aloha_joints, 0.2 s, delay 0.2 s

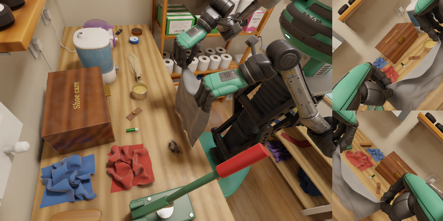R joints 10 27 -24 132 16 -88 24, 409 -111 244, 8 2 -100, 96 25 8, 0, tips 16 34 124, 22 47 125, 8 47 125, -12 47 122, -28 49 109. L joints 7 12 -25 132 4 -91 16, 404 77 244, 8 -2 -100, -96 26 -9, 0, tips 15 -44 123, 22 -56 126, 4 -53 125, -13 -48 122, -27 -50 110. Torso joints 441. Base. Camera 647 362 614, -24 -58 -78, -96 27 10
[0.125, 0.217, -0.433, 2.296, 0.077, -1.596, 0.279, 0.00, 0.015, -0.044, 0.123, 0.022, -0.056, 0.126, 0.004, -0.053, 0.125, -0.013, -0.048, 0.122, -0.027, -0.050, 0.110, 0.182, 0.466, -0.425, 2.311, 0.283, -1.533, 0.419, 0.00, 0.016, 0.034, 0.124, 0.022, 0.047, 0.125, 0.008, 0.047, 0.125, -0.012, 0.047, 0.122, -0.028, 0.049, 0.109, 0.441, 0.000, 0.000, 0.000]

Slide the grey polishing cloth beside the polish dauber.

[0.125, 0.217, -0.433, 2.296, 0.076, -1.596, 0.280, 0.00, 0.016, -0.054, 0.119, 0.021, -0.046, 0.123, 0.004, -0.051, 0.124, -0.013, -0.048, 0.122, -0.027, -0.050, 0.109, 0.183, 0.466, -0.424, 2.310, 0.283, -1.533, 0.419, 0.00, 0.019, 0.060, 0.113, 0.019, 0.032, 0.117, 0.005, 0.039, 0.121, -0.012, 0.047, 0.122, -0.028, 0.049, 0.109, 0.441, 0.000, 0.000, 0.000]
